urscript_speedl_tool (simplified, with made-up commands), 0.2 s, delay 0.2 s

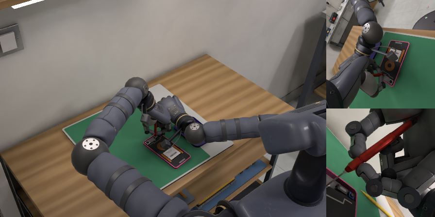R 12 961 1091, -26 64 73, -52 -72 45, 0, tips 35 65 102, 21 42 64, 5 40 64, -10 38 59, -22 38 55. L -7 954 949, -23 97 5, -95 -22 -21, 0, tips 18 -36 106, 18 -57 108, 6 -45 63, -10 -43 56, -22 -42 51. Base. Camera 1796, 2 66 75, 100 -2 0

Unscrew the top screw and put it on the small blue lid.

right: speedl(in_tool([0.000, 0.000, 0.000, 0.00, 0.00, 0.00]), a=5)
right: rq_move(255)
right: set_thumb([0.000, 0.000, 0.000])
right: set_index([0.000, 0.000, 0.000])
right: set_middle([0.000, 0.000, 0.000])
right: set_ring([0.000, 0.000, 0.000])
right: set_little([0.000, 0.000, 0.000])
left: speedl(in_tool([-0.006, -0.003, -0.005, 0.02, -0.14, 0.45]), a=5)
left: rq_move(255)
left: set_thumb([0.000, 0.000, 0.000])
left: set_index([0.000, 0.000, 0.000])
left: set_middle([0.000, 0.000, 0.000])
left: set_ring([0.000, 0.000, 0.000])
left: set_little([0.000, 0.000, 0.000])
set_base([0.000, 0.000, 0.00])
